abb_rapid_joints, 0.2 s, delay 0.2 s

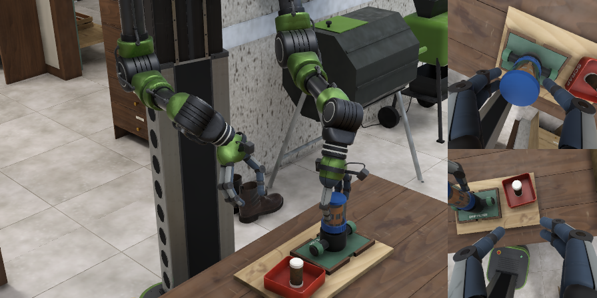R joints -1 -6 101 45 -83 66, 507 -119 1006, 44 12 -89, 25 -97 0, 58, tips 0 -38 146, 12 36 147, -12 37 147. L joints -13 17 69 21 -67 132, 567 89 948, -12 17 -98, 53 -82 -21, 68, tips 0 43 145, 12 -42 147, -12 -41 146. Torso joints 845. Base. Camera 1780 -792 1844, -81 39 -44, 45 89 -4
T_ROB_R: MoveAbsJ [-1.4,-5.8,101.4,45.4,-82.8,66.3], vmax, fine, tool0;
T_ROB_R: g_MoveTo 57.6;
T_ROB_R: Set_thumb [0.0,-38.0,145.7];
T_ROB_R: Set_index [11.5,36.4,146.8];
T_ROB_R: Set_middle [-11.5,36.8,146.6];
T_ROB_L: MoveAbsJ [-13.3,17.3,69.3,20.9,-67.2,131.6], vmax, fine, tool0;
T_ROB_L: g_MoveTo 67.6;
T_ROB_L: Set_thumb [0.0,43.1,144.9];
T_ROB_L: Set_index [11.5,-41.9,146.8];
T_ROB_L: Set_middle [-11.5,-41.4,146.3];
Set_torso [845.0];
Set_base [0.0,0.0,0.0];

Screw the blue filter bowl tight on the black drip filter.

T_ROB_R: MoveAbsJ [-1.4,-5.8,101.4,45.4,-82.7,66.3], vmax, fine, tool0;
T_ROB_R: g_MoveTo 58.3;
T_ROB_R: Set_thumb [0.0,-38.3,145.8];
T_ROB_R: Set_index [11.5,37.4,146.8];
T_ROB_R: Set_middle [-11.5,37.1,146.7];
T_ROB_L: MoveAbsJ [-14.8,17.9,68.7,6.9,-61.5,164.3], vmax, fine, tool0;
T_ROB_L: g_MoveTo 49.9;
T_ROB_L: Set_thumb [0.0,32.6,145.9];
T_ROB_L: Set_index [11.5,-31.9,146.8];
T_ROB_L: Set_middle [-11.5,-31.4,147.3];
Set_base [-0.2,0.1,0.0];
